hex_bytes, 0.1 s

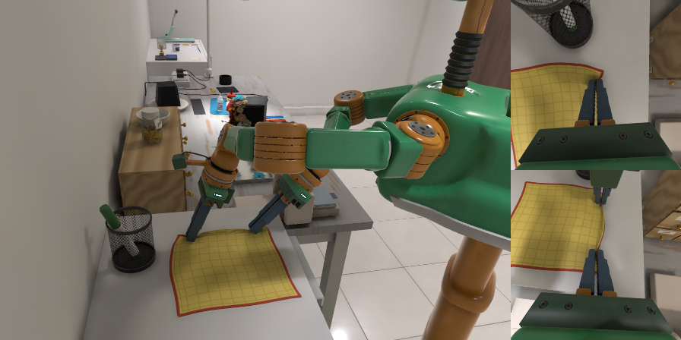R 25 507 658, -65 73 -19, -26 2 97, 3. L -109 507 624, -37 93 -9, -25 0 97, 3. Camera 523, 2 49 87, 100 -5 0

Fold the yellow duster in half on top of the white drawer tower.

800800800800800800ECE800800800800800800ED2
